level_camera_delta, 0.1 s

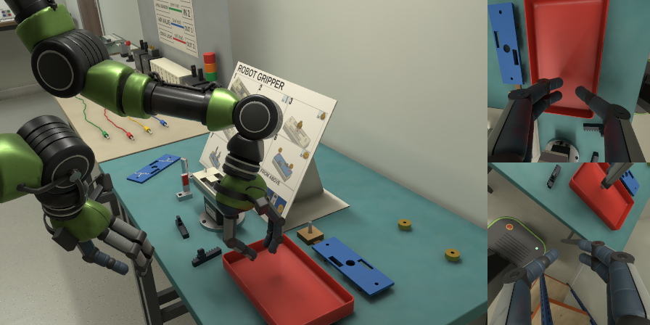R -209 452 575, 46 88 16, 86 -39 -34, 29, tips 0 -24 145, 12 23 147, -12 23 147. L -8 508 675, 23 97 -6, -89 19 -41, 18, tips 0 19 146, 12 -17 146, -12 -17 146. Base. Camera 584, -3 45 89, 100 7 0

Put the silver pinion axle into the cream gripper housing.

R499500499500500500501t500500500i500500500m500500500 L500499500500500500501t500500500i500499500m500499500 B502501500
